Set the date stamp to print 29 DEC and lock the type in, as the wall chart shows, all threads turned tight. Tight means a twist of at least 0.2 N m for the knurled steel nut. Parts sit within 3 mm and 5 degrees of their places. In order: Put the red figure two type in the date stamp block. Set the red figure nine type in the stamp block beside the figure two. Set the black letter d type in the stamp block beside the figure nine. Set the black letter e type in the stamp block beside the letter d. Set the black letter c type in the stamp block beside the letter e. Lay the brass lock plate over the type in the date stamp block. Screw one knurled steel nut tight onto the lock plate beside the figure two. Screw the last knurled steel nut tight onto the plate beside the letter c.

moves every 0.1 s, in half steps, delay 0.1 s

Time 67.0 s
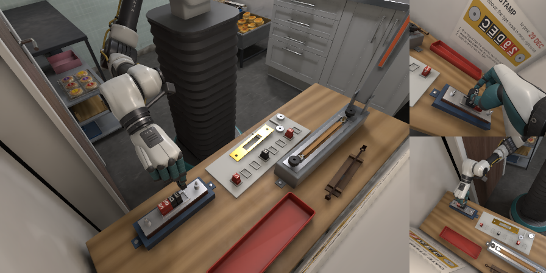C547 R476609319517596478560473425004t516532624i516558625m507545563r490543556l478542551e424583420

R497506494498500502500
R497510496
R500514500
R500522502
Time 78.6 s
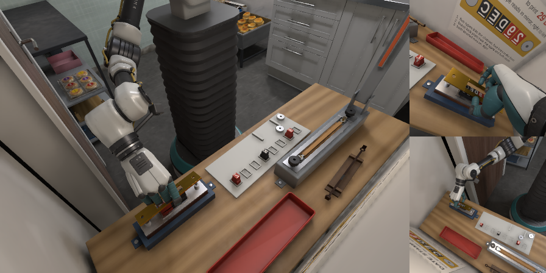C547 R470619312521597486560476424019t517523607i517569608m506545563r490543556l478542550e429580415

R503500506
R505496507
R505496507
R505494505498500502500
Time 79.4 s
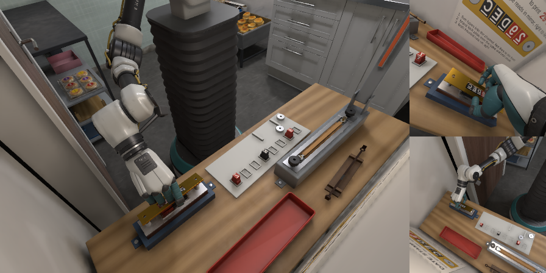C547 R471621313519597484560476424019t517523607i517569608m506545563r490543556l478542550e430582417

R504498497512500510500
R504496497521500517500
R504498497526500523500
R502496500525500521500
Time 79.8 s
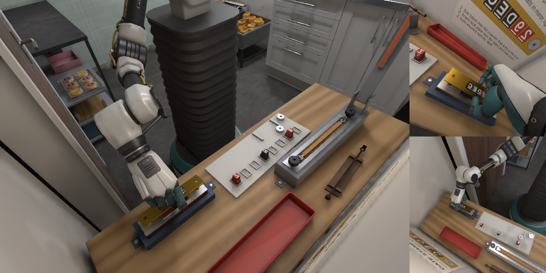C547 R471621312510599491561486422019t517523607i517569608m506545563r490543556l478542550e437580413

R501496504516500514500
R497496507
R497496507
hold
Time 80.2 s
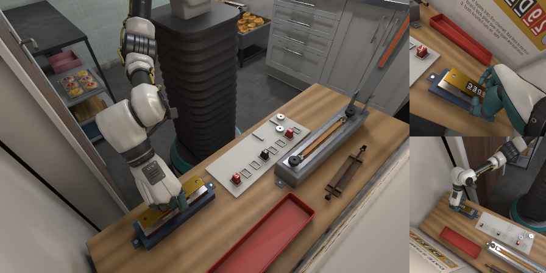C547 R471622312501600503562502422019t517523607i517569608m506545563r490543556l478542550e445575408

hold
hold
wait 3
R500496502
hold
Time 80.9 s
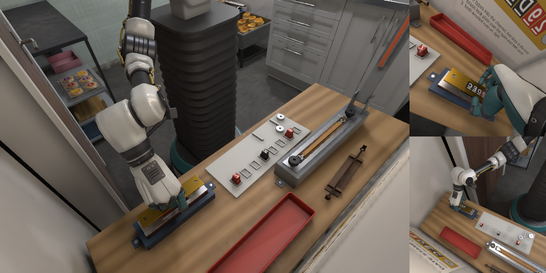C547 R471622312501600503562502422019t517523607i517569608m506545563r490543556l478542550e445575408

R503496506
hold
R501496508
R497496507
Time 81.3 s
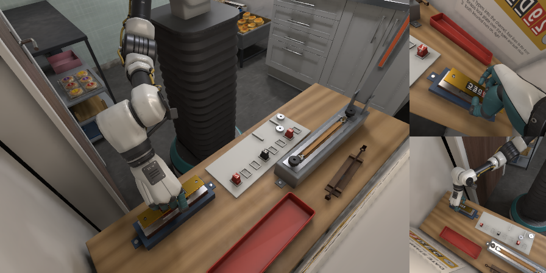C547 R471622312501600503562502422019t517523607i517569608m506545563r490543556l478542550e445575408

R497496505
hold
R498494500
R500496502
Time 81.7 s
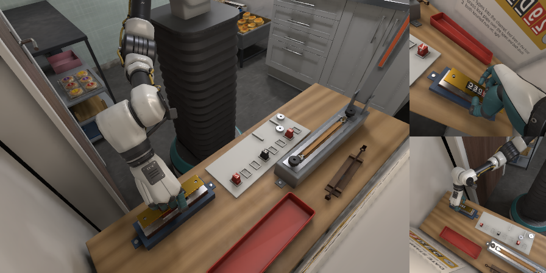C547 R471622312500600503562502422019t517523607i517569608m506545563r490543556l478542550e445575408

R503498504
hold
hold
hold
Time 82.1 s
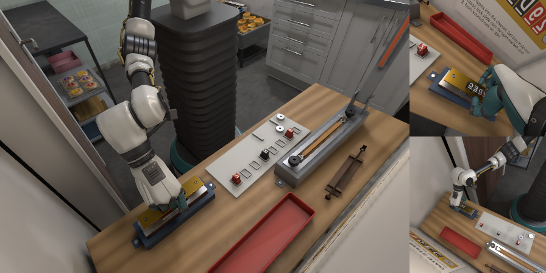C547 R471623312501600503562502422019t517523607i517569608m506545563r490543556l478542550e445575408

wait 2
R500498502
R502502502
R501500504
R499498506
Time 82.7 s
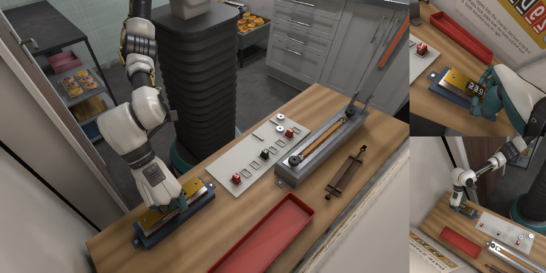C547 R471624312500600503562502422019t517523607i517569608m506545563r490543556l478542550e446575408

hold
R501498504
R501500504
R501502504
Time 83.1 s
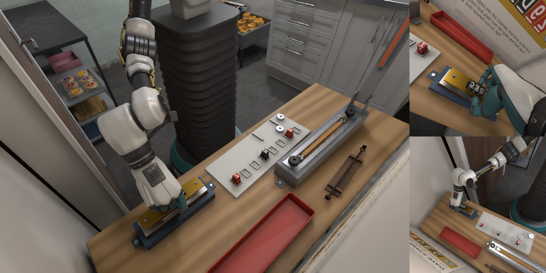C547 R471624312501600503562502422019t517523607i517569608m506545563r490543556l478542550e445575408

hold
R501498504
hold
hold
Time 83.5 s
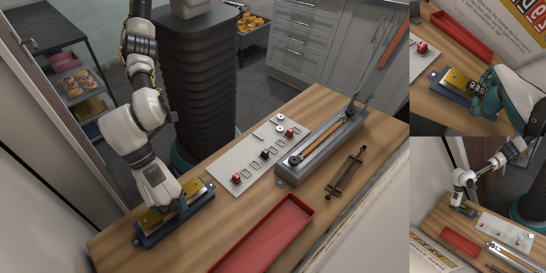C547 R471625312500600503562502422019t517523607i517569608m506545563r490543556l478542550e446575408

Rt501504499i501495499
Rt500501500i500499500
Rt500498500i500502500
Rt499495501i499504500
R501498504t498492501i499509499m500499502r500499502l500499501
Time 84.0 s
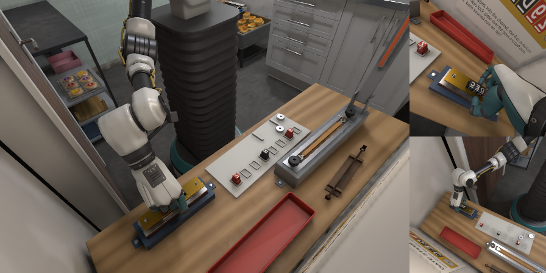C547 R471625312500600503562502422019t517523607i517570608m506545563r490543556l478542550e446575408

Rm500499506r500498504l500499503
Rt499497500i499505500r500497505l501498506
Rt501500499i500501500m500500506r500498506l501499504
R501484504m500500506r500500504
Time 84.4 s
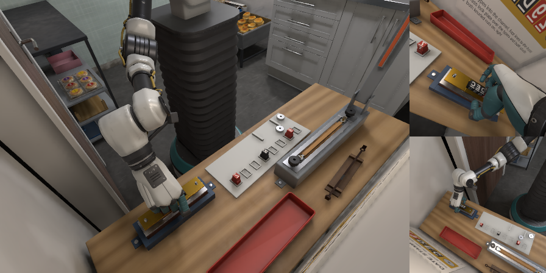C547 R471625312500600503562502422031t515515608i516578607m506543568r490541559l478541553e446575408

R501464504r500500504l501498503
R500444502r500500502
R499440504r500500502
R499450504m500500501r500500502l500500501
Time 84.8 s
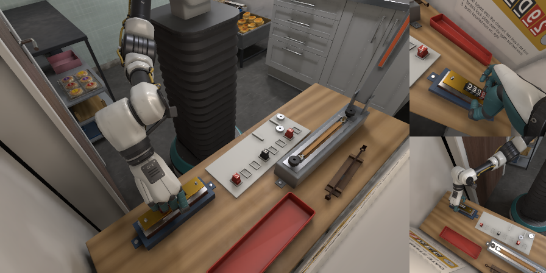C547 R471620312500600503562502422030t516516607i516578607m506543574r490540564l479539558e444575408

R499472504l500501501
hold
hold
hold
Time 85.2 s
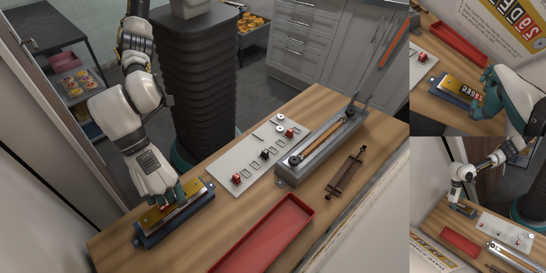C547 R471614312500600503562502421030t516516607i516578607m506543574r490540566l479539559e443574408

R503496504t500500501i500500502
Rt501496507i500506509m499501509
Rt503488514i502516516m499511531
Rt499479515i506523514m499538547
Rt498477510i505518508m501553541
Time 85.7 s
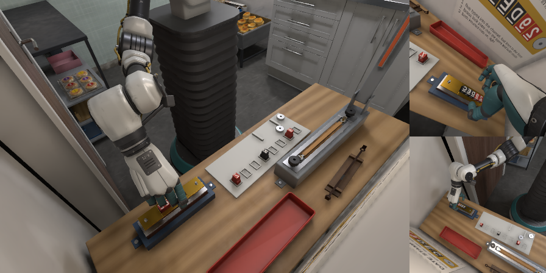C547 R471614312500600503562502422045t518509617i517590621m505546594r490540566l479539559e443574407

Rt498483503i505508502m501552520
Rt499493500i503503500m501529503
Rt499497499i502502499m500514499
hold
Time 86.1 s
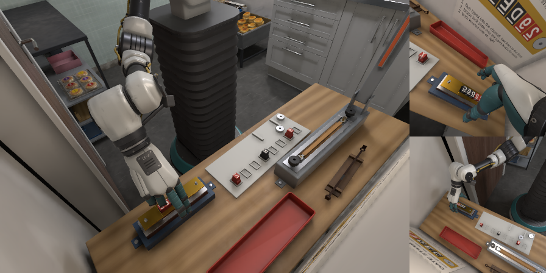C547 R471614312500600503562502422096t516489623i523604625m506602625r490540566l479539559e443574408

Rt500501500i501500500m500499500
R519496517500490500500t500517501i500484501m500487500
R547496542500474500500
R579496567500458498500t500515500m500487500
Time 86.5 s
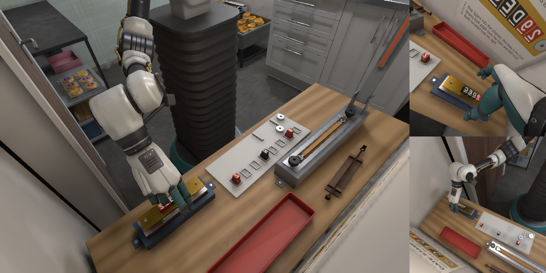C547 R472614313500600503564502423095t515492624i524602625m506601625r490540566l479539559e443574408

R597496583498446498500t500513500i500489500m500488500
R606496589500440498500t500508500i500488500m500488500
R608496591500438500500t500508500m500489500
R610496591500438498500t500507500i500501500m500499500r500500499
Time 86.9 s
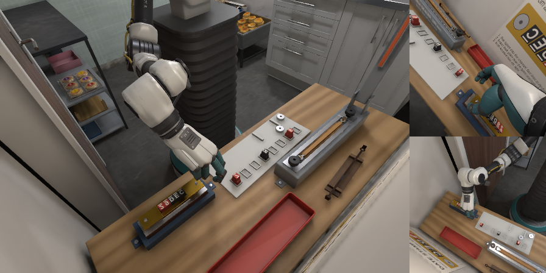C547 R493614330500600502589501454054t515512624i523580626m506583625r490540566l479539559e446581412

R610496591500440498500t500503500i500499500m500497500r500500499
R611494593500438498500t500503500i500496500
R610494591500438500500t500499500i501500500m501500500r500500501
R608496589500438500500t500505500i500498500m500498500r500500499
